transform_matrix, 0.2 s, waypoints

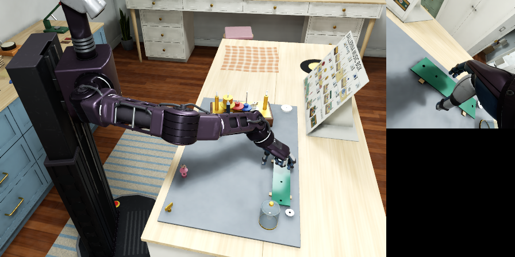R 648 -241 935, -1 1 -100, 96 -29 -1, 69, tips 12 -2 105, 20 80 106, 5 80 106, -8 34 55, -18 33 49. Base. Camera 346 -948 1704, 3 77 -64, 100 -8 -5
matrix: 0.292 0.956 -0.008 0.648 0.956 -0.292 0.007 -0.241 0.004 -0.009 -1.000 0.935; gripper: 0.069; thumb: 0.012 -0.002 0.105; index: 0.020 0.080 0.106; middle: 0.005 0.080 0.106; ring: -0.008 0.034 0.055; little: -0.018 0.033 0.049
base: 0.000 0.000 0.000

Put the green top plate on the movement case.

matrix: 0.305 0.952 -0.002 0.658 0.952 -0.305 0.000 -0.266 0.000 -0.002 -1.000 0.929; gripper: 0.070; middle: 0.005 0.081 0.106; little: -0.018 0.034 0.049
